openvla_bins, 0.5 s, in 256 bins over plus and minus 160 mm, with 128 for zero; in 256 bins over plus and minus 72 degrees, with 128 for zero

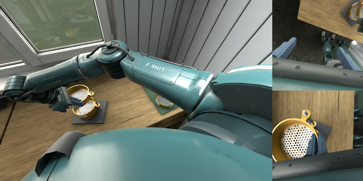R -263 61 485, 40 33 86, 60 62 -51, 4. L -466 56 110, 0 64 77, 86 -39 32, 110. Base. Head -31 51. Camera 1397, 0 -64 -77

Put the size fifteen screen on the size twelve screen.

128 159 165 128 128 128 1 128 128 128 128 128 128 255 128 128 128 128 128
